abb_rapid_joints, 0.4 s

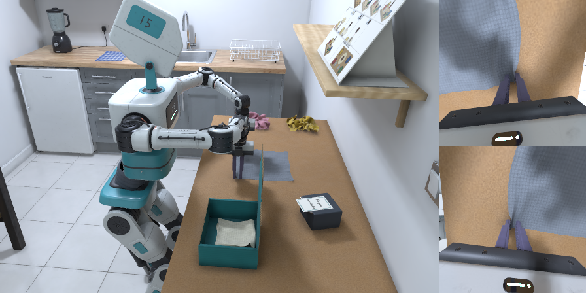R joints 91 3 -102 87 92 -78 -8, 411 54 814, 0 0 -100, 100 4 0, 16. L joints 89 63 -100 112 85 -79 -40, 416 297 814, 0 0 -100, -100 0 0, 17. Torso joints 310. Base. Camera 458 -1298 1673, -8 88 -47, 100 10 0
T_ROB_R: MoveAbsJ [91.0,2.6,-102.5,86.8,91.8,-77.7,-8.4], vmax, fine, tool0;
T_ROB_R: g_MoveTo 15.6;
T_ROB_L: MoveAbsJ [88.8,63.0,-100.4,111.9,85.1,-79.4,-40.4], vmax, fine, tool0;
T_ROB_L: g_MoveTo 16.8;
Set_torso [310.2];
Set_base [0.0,0.0,0.0];

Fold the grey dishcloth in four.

T_ROB_R: MoveAbsJ [90.9,2.3,-102.7,86.8,91.5,-77.7,-7.9], vmax, fine, tool0;
T_ROB_R: g_MoveTo 10.9;
T_ROB_L: MoveAbsJ [88.6,62.9,-100.5,111.6,85.3,-79.3,-40.6], vmax, fine, tool0;
T_ROB_L: g_MoveTo 13.6;
Set_base [-0.1,0.0,0.0];
